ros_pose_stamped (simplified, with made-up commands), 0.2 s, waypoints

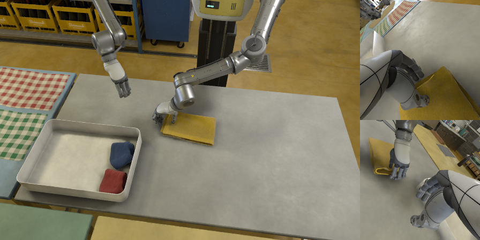R 583 -404 166, 0 0 -100, 78 63 0, 44, tips 14 20 134, 24 81 136, 6 81 135, -12 81 131. L 624 -197 28, 0 7 -100, 9 99 7, 43, tips 14 -21 134, 25 -81 135, 7 -81 135, -11 -81 131. Base. Camera 1423 -20 1065, -61 -9 -79, -15 99 1
right_pose: {position: {x: 0.5832, y: -0.4039, z: 0.1655}, orientation: {x: -0.430, y: -0.903, z: 0.000, w: 0.002}}
right_gripper: {position: 0.0441}
right_thumb: {thumb_x: 0.0136, thumb_y: 0.0205, thumb_z: 0.1340}
right_index: {index_x: 0.0243, index_y: 0.0806, index_z: 0.1357}
right_middle: {middle_x: 0.0062, middle_y: 0.0811, middle_z: 0.1350}
right_ring: {ring_x: -0.0116, ring_y: 0.0812, ring_z: 0.1314}
left_pose: {position: {x: 0.6244, y: -0.1966, z: 0.0283}, orientation: {x: -0.044, y: -0.998, z: -0.035, w: 0.001}}
left_gripper: {position: 0.0434}
left_thumb: {thumb_x: 0.0138, thumb_y: -0.0212, thumb_z: 0.1338}
left_index: {index_x: 0.0247, index_y: -0.0807, index_z: 0.1352}
left_middle: {middle_x: 0.0066, middle_y: -0.0807, middle_z: 0.1351}
left_ring: {ring_x: -0.0112, ring_y: -0.0809, ring_z: 0.1312}
base: {forward: 0.0000, left: 0.0000, turn_left: 0.000}

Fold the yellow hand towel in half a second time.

right_pose: {position: {x: 0.5833, y: -0.4037, z: 0.1656}, orientation: {x: -0.431, y: -0.902, z: 0.000, w: 0.003}}
right_thumb: {thumb_x: 0.0138, thumb_y: 0.0205, thumb_z: 0.1340}
left_pose: {position: {x: 0.6245, y: -0.1941, z: 0.0278}, orientation: {x: -0.044, y: -0.998, z: -0.035, w: 0.001}}
left_gripper: {position: 0.0354}
left_thumb: {thumb_x: 0.0148, thumb_y: -0.0252, thumb_z: 0.1338}
left_index: {index_x: 0.0247, index_y: -0.0757, index_z: 0.1353}
left_middle: {middle_x: 0.0066, middle_y: -0.0758, middle_z: 0.1351}
left_ring: {ring_x: -0.0112, ring_y: -0.0759, ring_z: 0.1312}
base: {forward: -0.0001, left: 0.0001, turn_left: 0.000}
